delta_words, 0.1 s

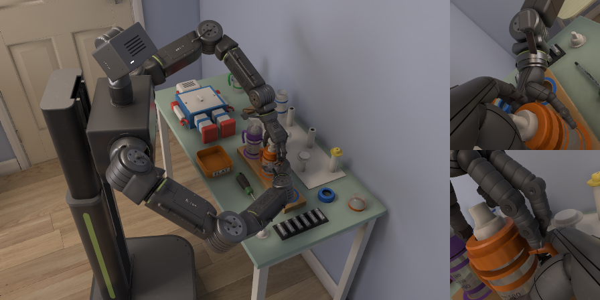R 172 1074 1114, -54 42 73, 81 0 59, 51, tips 12 8 105, 18 71 105, 3 71 105, -10 70 102, -23 67 92. L 173 1015 1115, 0 100 2, -56 -2 83, 73, tips 13 4 104, 20 -82 105, 5 -82 105, -8 -34 55, -18 -33 50. Base. Camera 1147, 0 67 74, 100 0 0

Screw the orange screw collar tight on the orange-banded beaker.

R right 0 tipaway 0 close 15t501528495i499484498m500493499r500495500l500500500 L left 2 up 1 tipnear 1 ccw 24 close 1t500499500i500500500m500500500l500500500 B500500500
